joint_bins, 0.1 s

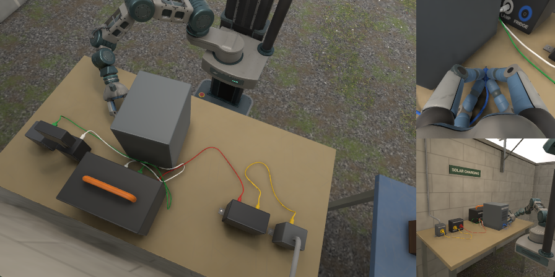R joints 84 -42 62 74 -63 23 83, 595 -254 22, 55 61 -57, 26 -78 -57, 12, tips 0 -15 158, 16 0 157, 0 15 156, -15 0 156. Torso joints 538. Base. Camera 930 205 922, -42 -10 -90, -41 91 9

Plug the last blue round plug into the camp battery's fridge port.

128 128 128 128 128 128 128 20 128 129 128 127 128 128 128 128 128 128 128 128 128 128 128 128
